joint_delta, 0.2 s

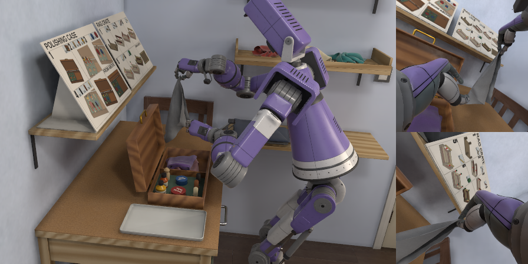R joints 82 24 -52 118 -3 -98 27, 585 -94 353, 57 -40 -71, 82 28 50, 0, tips 15 40 123, 17 53 125, 6 45 63, -10 43 56. L joints 48 46 -73 128 -50 -57 147, 453 22 180, 59 -73 -35, -80 -46 -39, 21, tips 15 -22 124, 15 -72 125, 6 -44 74, -10 -40 66. Torso joints 463. Base. Camera -147 1474 826, 34 -85 -39, -92 -39 5

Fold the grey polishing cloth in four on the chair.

R479520528528536549505500t502517493i503484493m500500500r500499501 L505527507503509536521501t500500500i499499500m500500500r500500500 B500500500
